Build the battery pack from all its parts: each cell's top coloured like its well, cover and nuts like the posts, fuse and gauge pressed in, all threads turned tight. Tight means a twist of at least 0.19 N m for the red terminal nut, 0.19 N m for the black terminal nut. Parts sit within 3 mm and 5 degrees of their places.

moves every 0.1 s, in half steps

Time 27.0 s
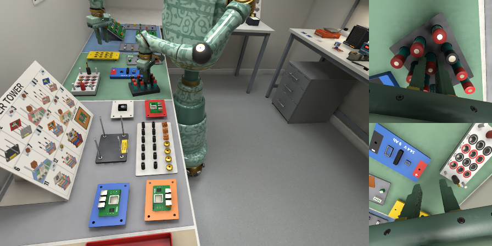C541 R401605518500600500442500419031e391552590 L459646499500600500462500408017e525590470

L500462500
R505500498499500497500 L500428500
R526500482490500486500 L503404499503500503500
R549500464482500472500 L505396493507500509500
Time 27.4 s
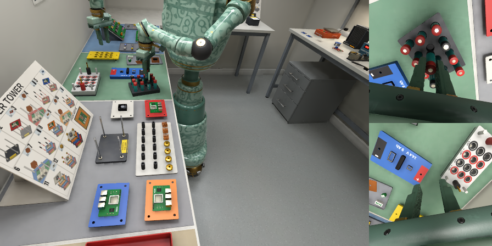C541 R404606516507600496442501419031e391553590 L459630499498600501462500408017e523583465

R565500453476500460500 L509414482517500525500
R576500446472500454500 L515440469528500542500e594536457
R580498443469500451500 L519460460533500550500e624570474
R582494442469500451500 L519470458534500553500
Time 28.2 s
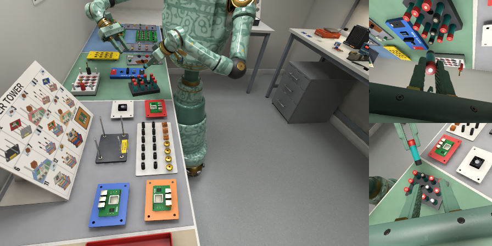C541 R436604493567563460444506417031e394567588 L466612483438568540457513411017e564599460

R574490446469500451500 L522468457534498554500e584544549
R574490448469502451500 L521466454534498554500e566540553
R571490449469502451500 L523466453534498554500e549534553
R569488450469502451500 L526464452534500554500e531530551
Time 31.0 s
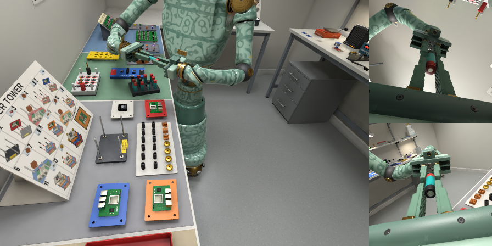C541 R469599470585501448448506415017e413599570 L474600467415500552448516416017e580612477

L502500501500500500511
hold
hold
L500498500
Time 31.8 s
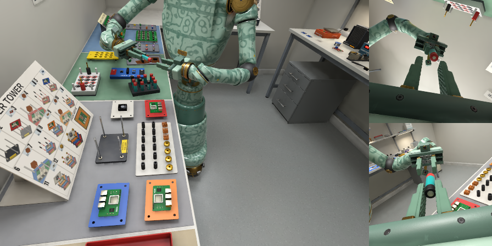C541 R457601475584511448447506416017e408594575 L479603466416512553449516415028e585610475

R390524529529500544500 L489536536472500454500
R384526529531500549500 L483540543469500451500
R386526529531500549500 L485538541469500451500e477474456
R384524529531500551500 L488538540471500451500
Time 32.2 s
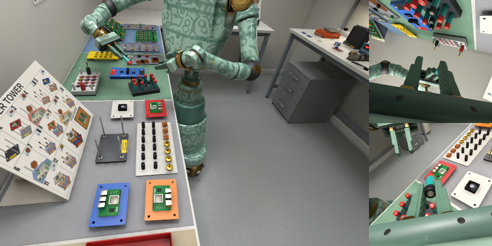C541 R433606481574550454444506417017e397577578 L476611475427551546455514412028e584604466

R382524528531498551500 L488536538471500451500
R381522530531500549500 L489536536469500451500
R381522530531500549500 L491534537469500451500
R380520532531500549500 L491532537471498451500e406468471
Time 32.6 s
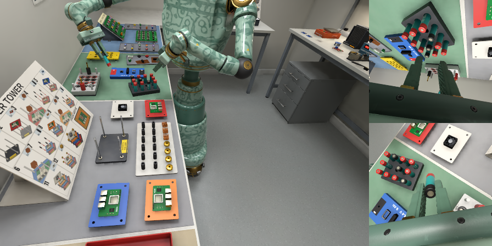C541 R407611487550581469443504418017e392565576 L473619483450581531459510409028e571597457

R380518532531498551500 L491530537471498451500e395464480
R379518531531498551500 L493528538471500451500e388456486
R379522531531500551500 L494534536469500451500e383452495
R383526531531500549500 L494542536469500451500e384454510
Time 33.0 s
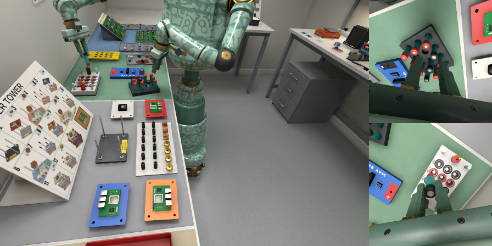C541 R382615494517598489441501419017e391557571 L471626491482598511462503408028e548589454

R404540525526498541500 L494552530474500459500
R440560515516498527500 L498562518482500472500
R473558505508498513500 L500554511492500487500
R494532500 L502528505498500495500
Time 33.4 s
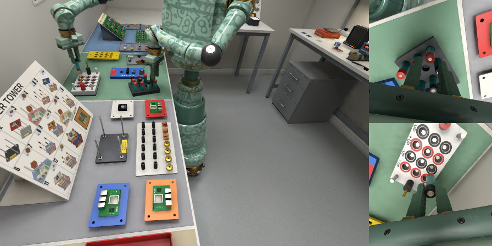C541 R370626497501600500442501419017e392558565 L471638494500600500462500407028e534587460

R502508501501500503500
hold
hold
hold
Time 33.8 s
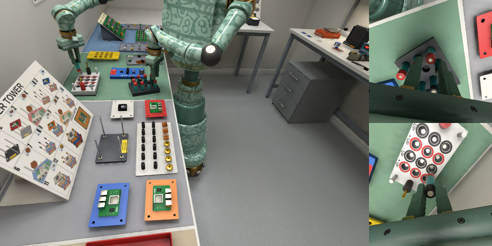C541 R370626497500600500441500419017e392559565 L471638494500600500462500407028e534587460

R499530497 L502516501
R499560496499498502500 L503530499
R501570498 L501538498
R500560500497500501500 L500536500
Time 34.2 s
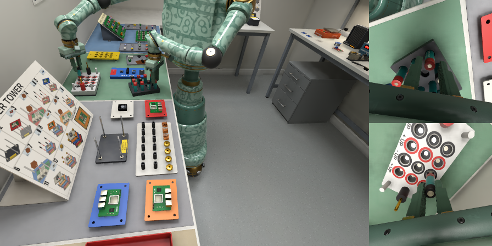C541 R369638496500600500442500418017e393563563 L471644494501600500462500407028e535590462

R500550500 L501524503
R500538500
R500522500
hold
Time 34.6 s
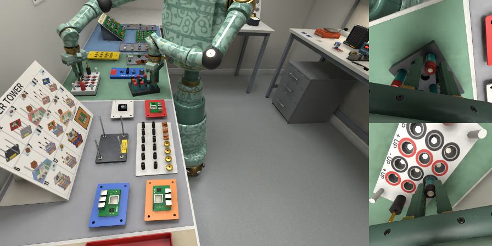C541 R370644496500600499442499419017e395567561 L471646494500600500462500407028e536592463

R500500500
hold
R500500500500500500515 L500498500500500500483
hold
hold
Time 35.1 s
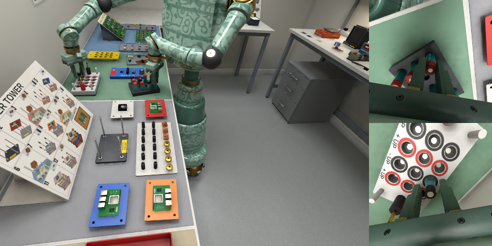C541 R369645496500600500442499419032e395567561 L471646494500600500462500407017e536591463

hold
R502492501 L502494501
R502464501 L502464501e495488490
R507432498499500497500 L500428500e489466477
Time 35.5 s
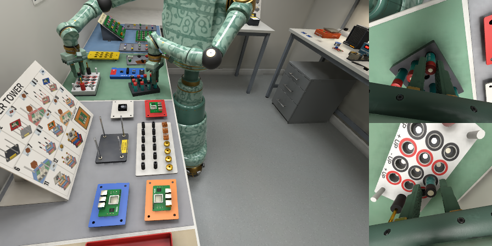C541 R370642496500600499442499419032e394566562 L471643494500600500462500407017e535591462

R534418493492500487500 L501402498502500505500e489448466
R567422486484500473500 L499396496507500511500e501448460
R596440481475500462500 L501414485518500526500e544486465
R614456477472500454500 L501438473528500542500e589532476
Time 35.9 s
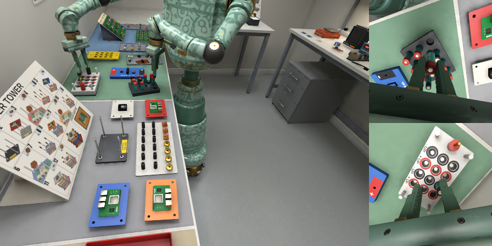C541 R381627494516598489442500419032e392561569 L471623493490599506462502408018e537583455

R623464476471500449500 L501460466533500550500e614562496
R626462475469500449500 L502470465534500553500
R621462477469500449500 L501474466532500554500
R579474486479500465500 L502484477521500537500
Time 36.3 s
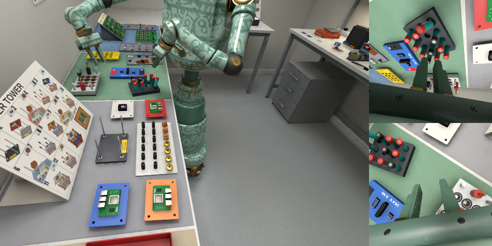C541 R407619489548582469443503418032e393566577 L471616486456585528460509409011e560595456

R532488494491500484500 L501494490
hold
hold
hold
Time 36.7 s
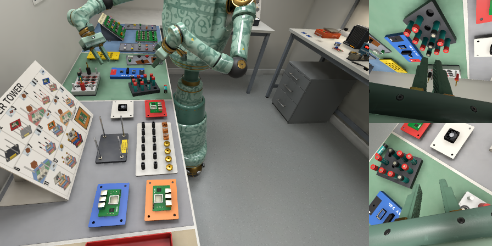C541 R410617488553578466443503418032e393567578 L471615484451581531459510409011e564597457

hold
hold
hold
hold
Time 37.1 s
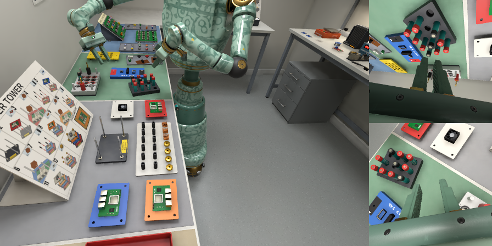C541 R411617488553578466443504418032e393568578 L471615484451581531459510409011e564597457

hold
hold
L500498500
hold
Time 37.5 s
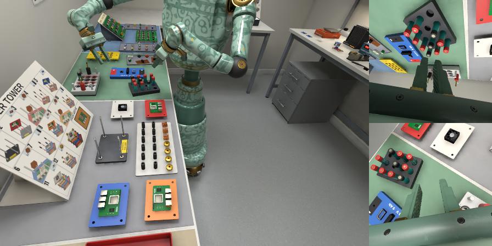C541 R411617488553578466443504418032e393568578 L471615484451581531459510409011e564597457

hold
R493490525508500513500 L490512503493500489517
R486480550517500529500 L477526505486500480500
R480472569525500538500 L468534508482500472500
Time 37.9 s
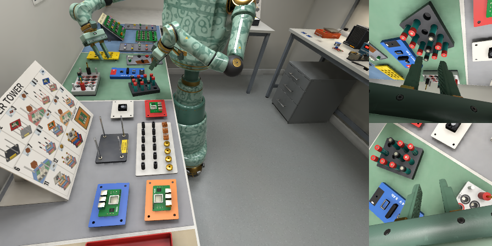C541 R409615494542586473443502418032e392564581 L468619485459587526460508409028e559595456

R478470579528500542500 L465538509479500469500
R478466581529500544500 L466538507480500467500
R478464581531500545500 L466538505480498467500
R480466574528500542500 L466538505479498469500
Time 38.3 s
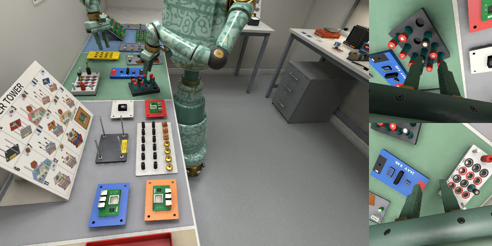C541 R404608511513599491442500419032e391554587 L460627486481597513462504408028e540589458

R482472562523500536500 L468540508479500469500e414478538
R488482538514498520500 L472544507482500472500
R497492516506500506500 L477546505485500478500
R501500503 L487530502
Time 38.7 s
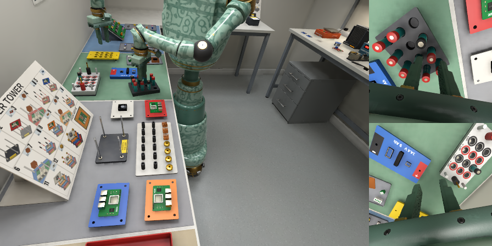C541 R402605518500600499442500419032e390551590 L454637488500600501462500407028e525585466

L496510501497500497500
L502500501
hold
hold
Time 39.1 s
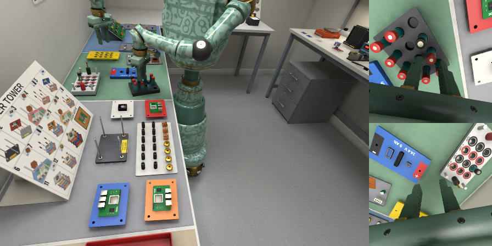C541 R402605518500600500442500419032e390551589 L454637488500600500462500407028e523585467

R500498500
L500508500
L499524497
L499536497
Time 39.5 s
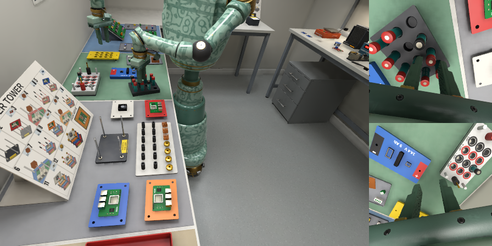C541 R402605517500600500442500419032e390551589 L454641487500600500462500407028e523586468

L500540500
L500532500
hold
hold
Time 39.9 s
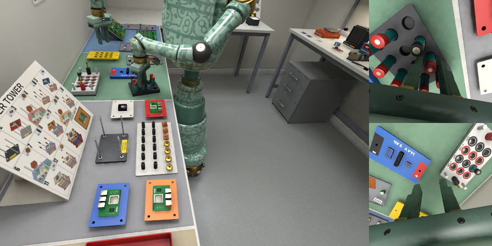C541 R402605517500600500442500419032e390551589 L454646487500600500462500407028e524589470

hold
hold
L502500501499500502483
hold
hold
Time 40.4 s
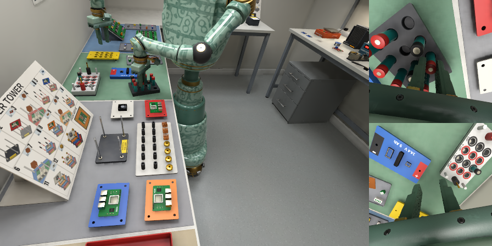C541 R402605517500600500442500419032e390551589 L454646487499600500462500407017e524589470

hold
L500494500
L500464500
R505500498499498497500 L500428500
R525500483490498486500 L503402499503502503500
